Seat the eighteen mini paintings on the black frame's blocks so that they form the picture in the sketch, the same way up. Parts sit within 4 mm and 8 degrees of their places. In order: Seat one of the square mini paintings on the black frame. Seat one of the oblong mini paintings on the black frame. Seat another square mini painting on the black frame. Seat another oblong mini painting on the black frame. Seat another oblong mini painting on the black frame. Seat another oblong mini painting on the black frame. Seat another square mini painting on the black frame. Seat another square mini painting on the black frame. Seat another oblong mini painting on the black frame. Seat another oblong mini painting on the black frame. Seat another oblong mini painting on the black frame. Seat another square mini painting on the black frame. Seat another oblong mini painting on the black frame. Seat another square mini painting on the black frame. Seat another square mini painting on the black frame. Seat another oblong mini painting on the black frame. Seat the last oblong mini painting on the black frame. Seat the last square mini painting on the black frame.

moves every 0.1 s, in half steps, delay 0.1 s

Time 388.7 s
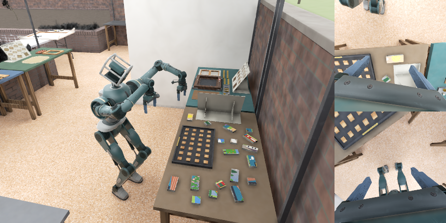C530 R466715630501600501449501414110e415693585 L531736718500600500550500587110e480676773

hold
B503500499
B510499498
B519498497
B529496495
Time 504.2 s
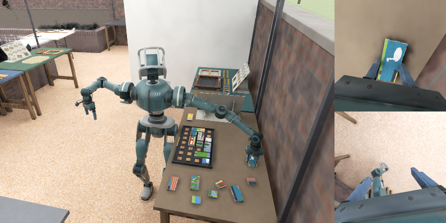C530 R344738643500600500427500569110e355694717 L649788564500600500599500486049e595708610

L494428501500506500500
L480418501500516500500
L454436502500538500500
L426464504500558500500
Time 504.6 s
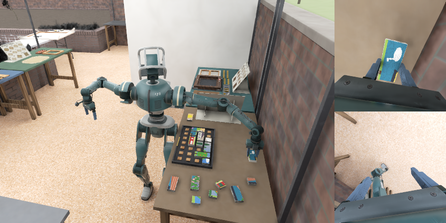C530 R344738643500600500427500569110e355694717 L645773564500600500596500472049e600695620

L408484507500574500500
L392492507500586502500e503452548
L382498508500594502500
L380500507500598500500
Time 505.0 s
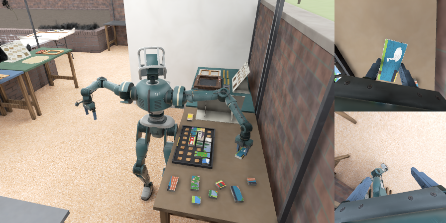C530 R344738643500600500427500569110e355694717 L623771566501600500562500422049e601683630

L380502507500598500500
L380500507500596502500
L382500508500596502500
L383500512500596500500
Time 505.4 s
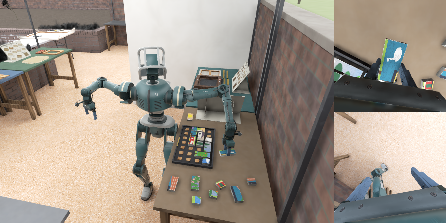C530 R344738643500600500427500569110e355694717 L597771567500600500494500400049e600679633

L383500514500596500500
L383500518500596500500
L384502522500596502500
L386502526500596502500
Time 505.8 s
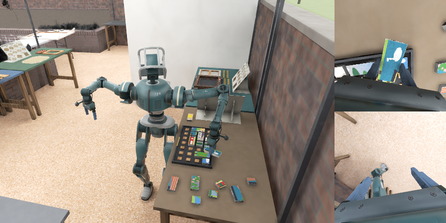C530 R344738643500600500427500569110e355694717 L572771571500600500429500430049e600680631

L387500530500596500500
L388500534500596500500
L396506535500590500500
L409520531500578500500
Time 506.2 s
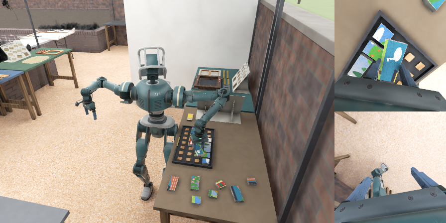C530 R344738643500600500427500569110e355694717 L548771578500600500400500494049e600688624

L433534524500558500500
L463546513500532502500
L484542504500512502500
L496524501
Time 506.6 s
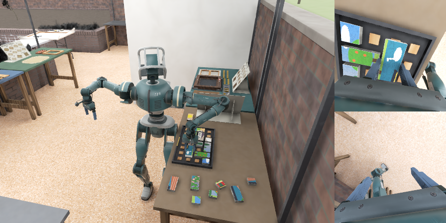C530 R344738643500600500427500569110e355694717 L538780582500600500403500523049e599698617

hold
hold
hold
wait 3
L498502488
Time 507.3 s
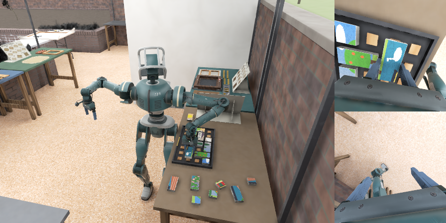C530 R344738643500600500427500569110e355694717 L538781582500600500403500523049e599698617

L495506478
L496512482
L497518494
L500522500
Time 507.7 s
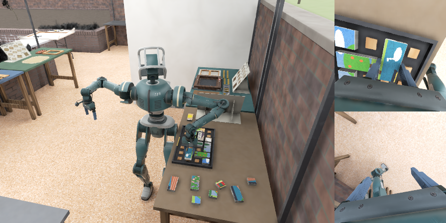C530 R344738643500600500427500569110e355694717 L537783579500600500403500523049e598702615

L500522502
L500520500
L500516500
L500510498
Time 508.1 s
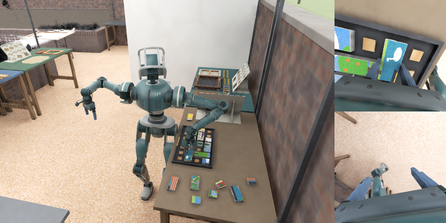C530 R344738643500600500427500569110e355694717 L537787579500600500403500523049e598704614

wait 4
L500500500500500500500
hold
hold
hold
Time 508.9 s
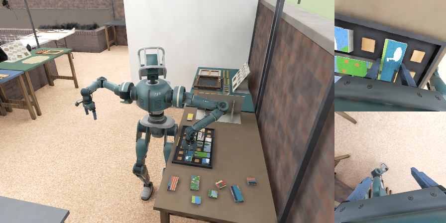C530 R344738643500600500427500569110e355694717 L537788579500600501403500523049e597704614

L500500500500500500510
L500500500500500500505
hold
hold
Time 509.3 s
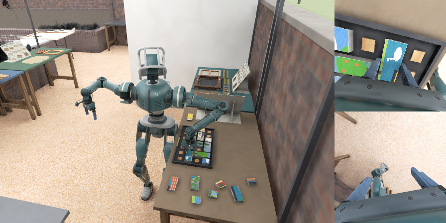C530 R344738643500600500427500569110e355694717 L537788579500600501403500523054e597704614

L500494500
L500476498498500500500
L497454494
L494434489
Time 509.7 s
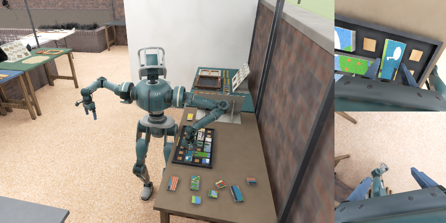C530 R344738643500600500427500569110e355694717 L537782578500600500403500523054e598702615

L485434468
L466458430
L451482398500502500516
L444494385
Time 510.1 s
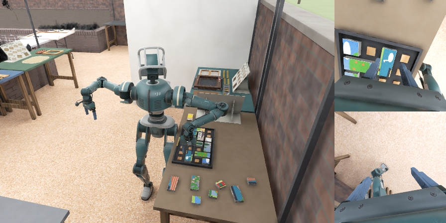C530 R344738643500600500427500569110e355694717 L530773565500600500403500523059e593710606

L443498383500502500500
L443500383
L443500383500502500500
L442502385498502500500
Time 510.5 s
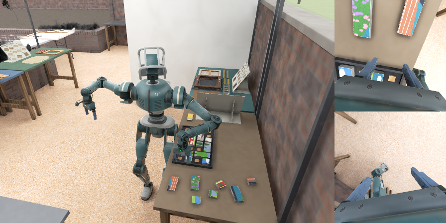C530 R344738643500600500427500569110e355694717 L518772540500600501403500525070e576723587

L446506390498502500500
L455520405
L465534426
L482548458
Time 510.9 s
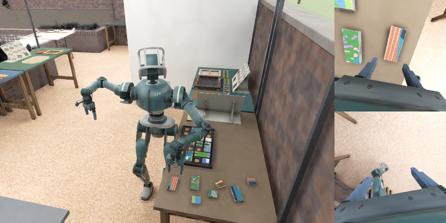C530 R344738643500600500427500569110e355694717 L507776520500600501403499526070e557725575

L494546483
L499528496
hold
L502502500
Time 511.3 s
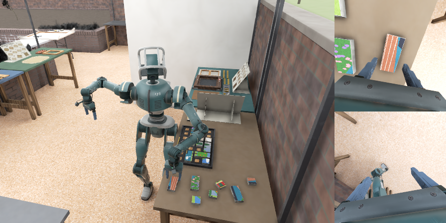C530 R344738643500600500427500569110e355694717 L506782518500600500403500526070e555727575

hold
hold
hold
L499512490500502500500
L498524482
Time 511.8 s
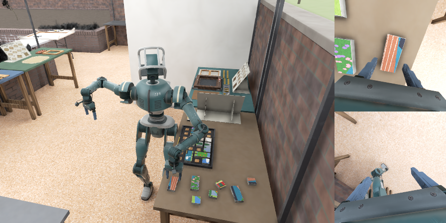C530 R344738643500600500427500569110e355694717 L507782517500600500403500526070e554727575

L496528486
L499526494
L500522500
L500518500
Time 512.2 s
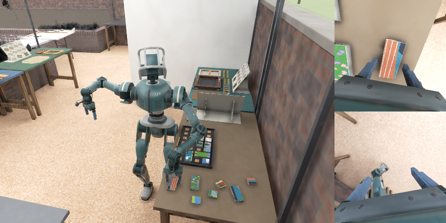C530 R344738643500600500427500569110e355694717 L506788515500600500404500526070e552729575

hold
hold
hold
L500500500500500500473
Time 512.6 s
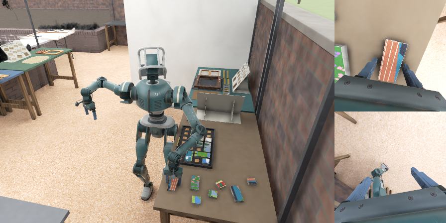C530 R344738643500600500427500569110e355694717 L506790515500600500404500527070e552729575

hold
hold
hold
hold
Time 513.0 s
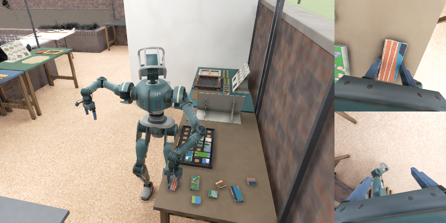C530 R344738643500600500427500569110e355694717 L506790515500600500404500526049e552729575

hold
L500500500500500500492
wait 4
L500480500
L502456502500498500500e513478494
L503432504500494500500
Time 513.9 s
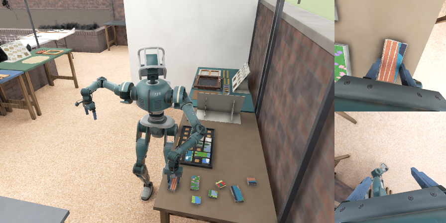C530 R344738643500600500427500569110e355694717 L506785515500600500403500526049e553727574

L504424514500482500500
L507440533500454500500
L511466553502424502500
L515488565502410502500
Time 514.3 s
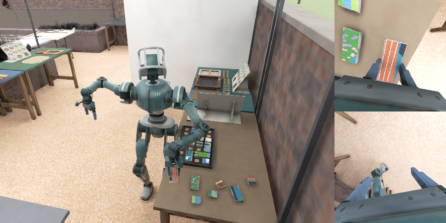C530 R344738643500600500427500569110e355694717 L508773522500600499400500493049e560725576

L515498567502406500500
L515502567502406500500
L515502567502406502500
L515502567502406502500
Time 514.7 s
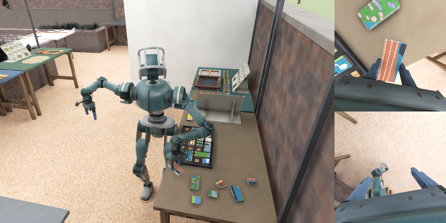C530 R344738643500600500427500569110e355694717 L511773536500600499428499430049e569728584

L515500567502406502500
L515500565502406500500
L515502565502406500500
L513502565502406502500
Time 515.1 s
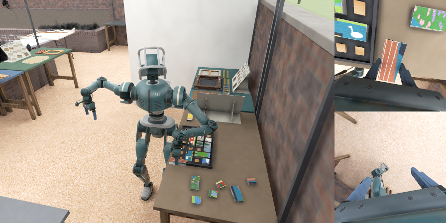C530 R344738643500600500427500569110e355694717 L514773550500600499490499400049e576730592

L515500567502404502500
L515500567502404502500
L513502567502406502500
L513502565502406502500
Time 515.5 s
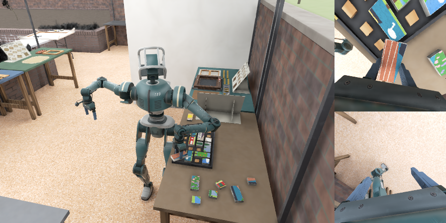C530 R344738643500600500427500569110e355694717 L518773565500600499557500418049e583731601

L515502563502408500500
L514508559502416500500
L511518549502428502500
L506534531500452502500
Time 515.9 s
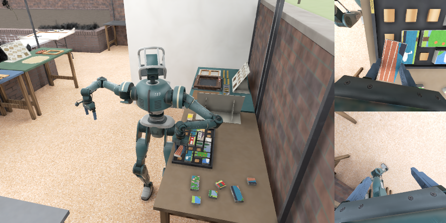C530 R344738643500600500427500569110e355694717 L521775577500600500594500467049e588729609

L502544516500476500500
L501530506
L500510500
hold
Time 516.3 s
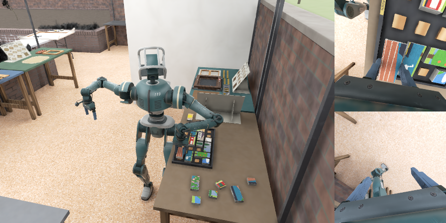C530 R344738643500600500427500569110e355694717 L521781579500600500597500477049e589730612

L500500500
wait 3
L499512506
L497522510
L499526508
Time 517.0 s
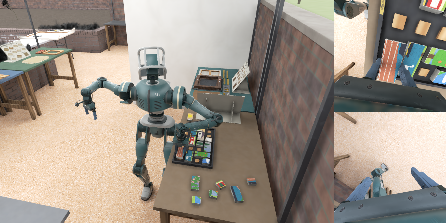C530 R344738643500600500427500569110e355694717 L521782580500600500597500477049e589731613

L501524504
L500520502
L500516500
L498510500
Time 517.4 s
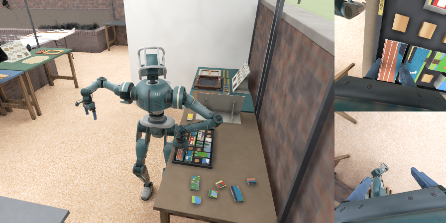C530 R344738643500600500427500569110e355694717 L521787581500600500597500477049e588732614

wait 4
L500500500500500500500
hold
hold
hold
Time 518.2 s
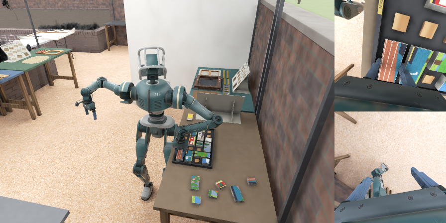C530 R344738643500600500427500569110e355694717 L521788581501600500597499477049e588732614

L500500500500500500510
L500500500500500500505
hold
hold
L500492500
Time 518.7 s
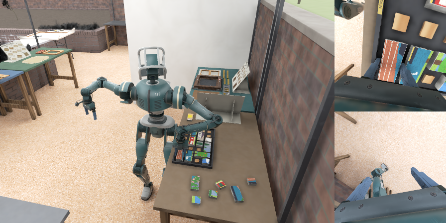C530 R344738643500600500427500569110e355694717 L521788581501600500597499477054e588732614

L500474500498498502500
L501452496
L507432489
L517430465498500500500
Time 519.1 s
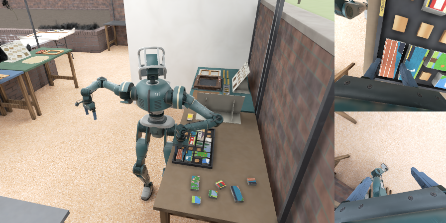C530 R344738643500600500427500569110e355694717 L521780580500600499597500478054e589728612

L536454428494502501500
L554478398492502501516
L563492384492502501500
L562498382490500503500
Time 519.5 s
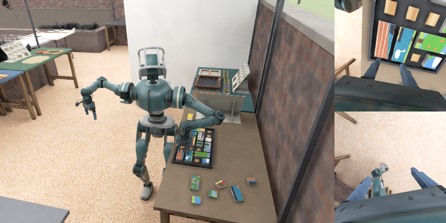C530 R344738643500600500427500569110e355694717 L530772563499600495597500477063e591723610

L562500380490500503500
L562500380490502501500
L562500380488502502500
L562500380488500502500
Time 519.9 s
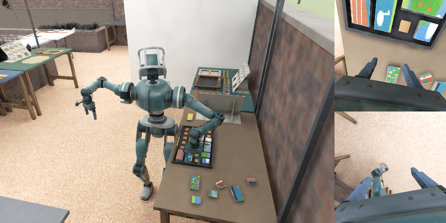C530 R344738643500600500427500569110e355694717 L543771538496599489597501476070e587725604

L564500380488500500500
L562502380488500500500
L562502380490500501500
L559508387490502501500
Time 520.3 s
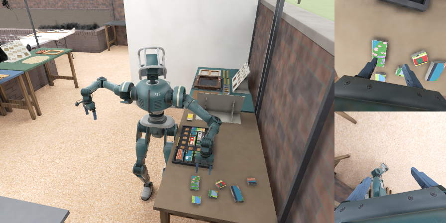C530 R344738643500600500427500569110e355694717 L557771512495598482597501476070e578727592

L549522402490502499500
L536538428492500499500
L521550461
L508548485
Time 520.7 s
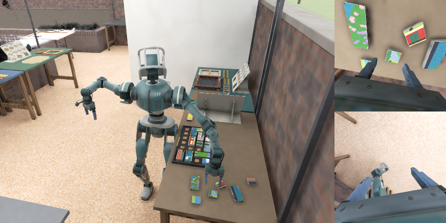C530 R344738643500600500427500569110e355694717 L566777494493597477597501475070e567725581

L501528496
hold
L498502500
hold
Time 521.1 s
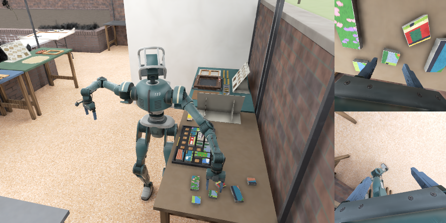C530 R344738643500600500427500569110e355694717 L567782493494597477597500475070e566726581

hold
hold
L500522502
L499542504500502500500
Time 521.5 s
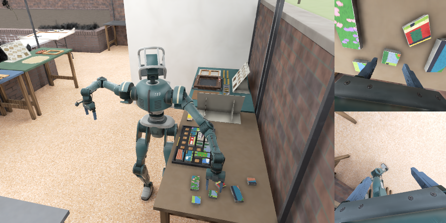C530 R344738643500600500427500569110e355694717 L567783493494597476597500475070e565727581

L498542502
L500528500
L500514500
hold
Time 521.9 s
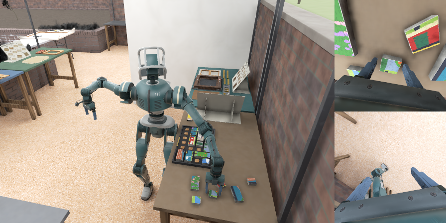C530 R344738643500600500427500569110e355694717 L566790494494597477597500474070e564729581

hold
L500500500500500500473
hold
hold
hold
